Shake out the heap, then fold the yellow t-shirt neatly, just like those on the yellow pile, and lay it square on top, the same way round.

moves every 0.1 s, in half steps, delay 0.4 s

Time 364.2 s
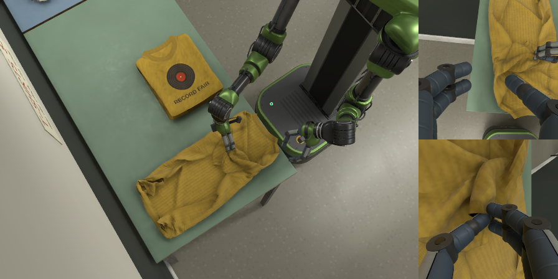C573 R517965380526572435527430434000t500494647i512506648m488506648e557921475 L572914361443574464447500585040t500529645i512473647m488472647e644936416

R489516511505500502500
R491518510505500502500
R492516507505500502500
R492516507505500502500
R494514507505500502500
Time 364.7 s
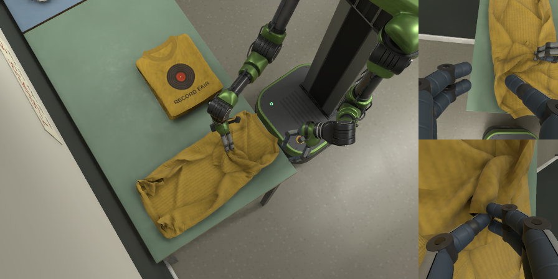C573 R516967381525574437528432432000t500494647i512506648m488506648e557921474 L572914361443574465447500585040t500529645i512473647m488472647e644936416

hold
hold
hold
hold
hold
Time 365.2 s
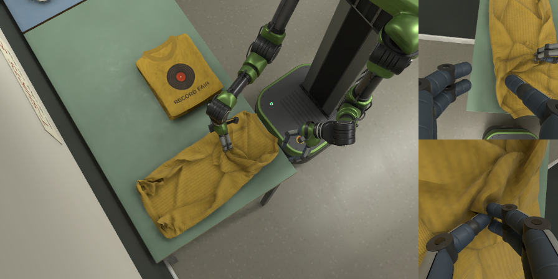C573 R514971382524576440529435429000t500494647i512506648m488506648e556920474 L572914361443574465447500585040t500529645i512473647m488472647e644936415

Rt500524486i500482491m500483491
Rt500508493i500495495m500495495
Rt500490498i500509499m500509499
Rt500484499i500514499m500514499
Rt500482501i500516501m500516501
Rt500489501i500510501m500510501
Rt500497500i500504500m500504500
hold
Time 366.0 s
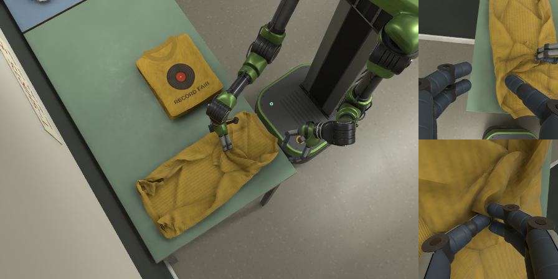C573 R514971382524577440529436429001t500491644i512509646m488509646e556920473 L572914361443574465447500585040t500529645i512473647m488472647e644936416

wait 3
R495496510t500495500i500505500m500505500
R490492519
R484490527i500504500
R483488530
R486476526496504500500
